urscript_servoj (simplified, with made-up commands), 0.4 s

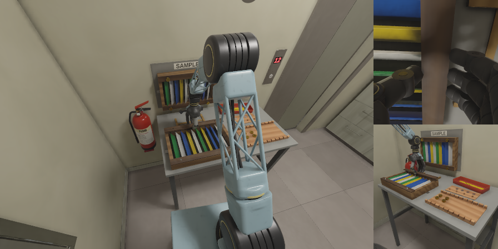R joints -5 35 -3 101 2 44 -4, 734 39 88, 0 0 -100, 100 9 0, 33, tips 0 -30 176, 30 26 178, 0 26 178, -30 27 178. Torso joints 487. Base. Camera 21 191 795, 71 -10 -70, -15 -99 0
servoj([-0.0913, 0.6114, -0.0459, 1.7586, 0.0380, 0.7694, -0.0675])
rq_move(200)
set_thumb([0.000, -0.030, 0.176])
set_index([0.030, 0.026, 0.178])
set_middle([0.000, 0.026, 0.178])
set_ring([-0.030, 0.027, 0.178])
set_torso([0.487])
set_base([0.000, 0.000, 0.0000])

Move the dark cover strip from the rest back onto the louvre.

servoj([-0.0913, 0.6208, -0.0454, 1.7607, 0.0382, 0.7579, -0.0673])
rq_move(225)
set_thumb([0.000, -0.012, 0.170])
set_index([0.030, 0.015, 0.175])
set_middle([0.000, 0.016, 0.175])
set_ring([-0.030, 0.018, 0.175])
set_base([0.000, 0.000, -0.0002])
